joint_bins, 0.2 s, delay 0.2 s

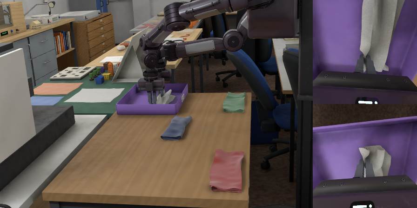R joints 35 -10 -11 51 24 -86 70, 606 -106 21, 0 0 -100, -98 -20 0, 5. L joints 77 4 -114 47 -63 6 59, 570 67 21, 0 0 -100, -98 -20 0, 7. Torso joints 827. Base. Camera -272 1841 618, 40 -87 -29, -91 -40 -7

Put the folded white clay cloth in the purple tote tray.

129 128 129 127 128 130 128 0 129 128 128 127 129 126 128 14 128 128 128 128
